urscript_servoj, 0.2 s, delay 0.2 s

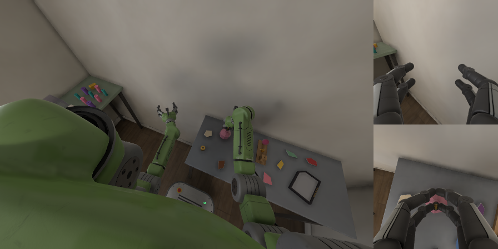R joints -16 0 44 61 31 -101 122, 595 -54 118, 33 9 -94, 26 -97 0, 0, tips 18 -6 146, 18 7 146, -18 11 147, -18 -11 147. L joints 8 -22 29 76 93 35 -16, 560 389 127, 76 60 -22, 62 -78 0, 89, tips 18 52 146, 18 -52 147, -18 -52 147, -18 51 147. Torso joints 753. Base. Camera 96 28 825, 48 21 -85, 40 -92 0
servoj([-0.2743, -0.0010, 0.7647, 1.0568, 0.5442, -1.7701, 2.1286]) # right
rq_move(255) # right
set_thumb([0.018, -0.006, 0.146]) # right
set_index([0.018, 0.007, 0.146]) # right
set_middle([-0.018, 0.011, 0.147]) # right
set_ring([-0.018, -0.011, 0.147]) # right
servoj([0.1352, -0.3886, 0.5031, 1.3214, 1.6254, 0.6176, -0.2759]) # left
rq_move(76) # left
set_thumb([0.018, 0.052, 0.146]) # left
set_index([0.018, -0.052, 0.147]) # left
set_middle([-0.018, -0.052, 0.147]) # left
set_ring([-0.018, 0.051, 0.147]) # left
set_torso([0.753])
set_base([0.000, 0.000, 0.0000])

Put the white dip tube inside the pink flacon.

servoj([-0.2740, 0.0008, 0.7514, 1.0514, 0.5334, -1.7459, 2.1183]) # right
set_thumb([0.018, -0.004, 0.145]) # right
set_index([0.018, 0.003, 0.144]) # right
set_middle([-0.018, 0.004, 0.145]) # right
set_ring([-0.018, -0.004, 0.145]) # right
servoj([0.1352, -0.3871, 0.5025, 1.3201, 1.6250, 0.6176, -0.2756]) # left
rq_move(75) # left
set_index([0.018, -0.053, 0.147]) # left
set_middle([-0.018, -0.053, 0.147]) # left
set_ring([-0.018, 0.052, 0.147]) # left
set_base([0.000, 0.000, 0.0001])
